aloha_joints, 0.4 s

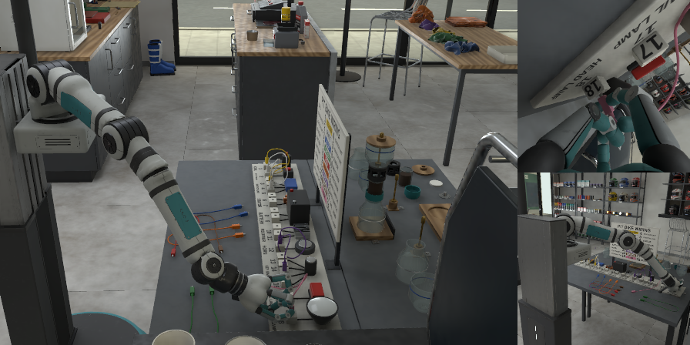R joints 45 96 40 -82 -37 56, 732 -470 50, 85 -2 -53, 53 -5 85, 38, tips 0 28 100, 12 3 140, 16 21 108, -16 21 108, -12 3 141. Torso joints 861. Base. Camera 561 -1636 1022, 6 90 -44, 100 -6 2
[0.792, 1.684, 0.699, -1.438, -0.637, 0.972, 0.24, 0.000, 0.028, 0.100, 0.012, 0.003, 0.140, 0.016, 0.021, 0.108, -0.016, 0.021, 0.108, -0.012, 0.003, 0.141, 0.861, 0.000, 0.000, 0.000]

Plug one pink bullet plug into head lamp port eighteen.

[0.744, 1.578, 0.911, -1.067, -0.532, 0.718, 0.24, 0.000, 0.028, 0.100, 0.001, -0.002, 0.135, 0.016, 0.022, 0.109, -0.016, 0.022, 0.109, -0.001, -0.001, 0.135, 0.861, 0.000, 0.000, 0.000]
